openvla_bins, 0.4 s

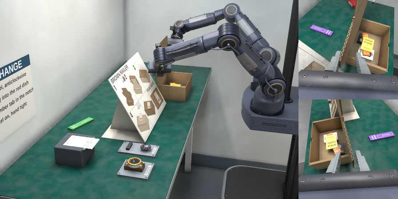R 116 -244 2163, -32 84 -43, -92 -15 37, 35. L 48 -131 1897, -3 27 96, 100 -2 3, 36. Base. Camera 766, 0 -92 -39

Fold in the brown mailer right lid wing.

128 128 128 128 128 128 1 128 128 128 128 128 128 0 128 128 128
